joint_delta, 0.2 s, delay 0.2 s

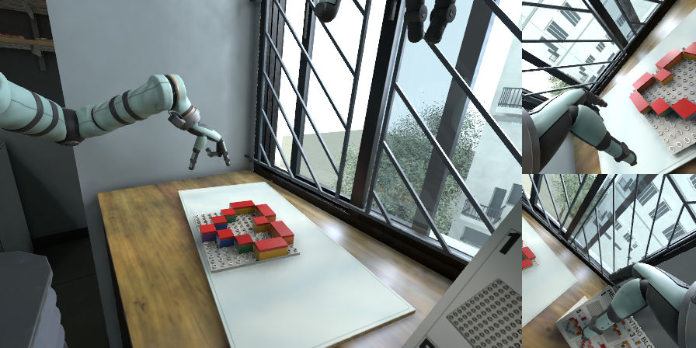R joints 129 79 -79 118 -119 102 -143, 469 -169 403, 0 0 -100, 100 0 0, 81, tips 13 -10 103, 18 89 104, 3 90 105. L joints 30 63 -8 121 80 -101 70, 504 322 145, 0 0 -100, -100 -1 0, 60, tips 13 10 103, 12 -89 104, 5 -36 62. Torso joints 187. Camera 296 -316 356, 46 82 -33, 88 -48 5

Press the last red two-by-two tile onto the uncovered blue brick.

R497499499500499498502500t500500500 L456494528461463545443500t500500500i500500500m500500500 T501
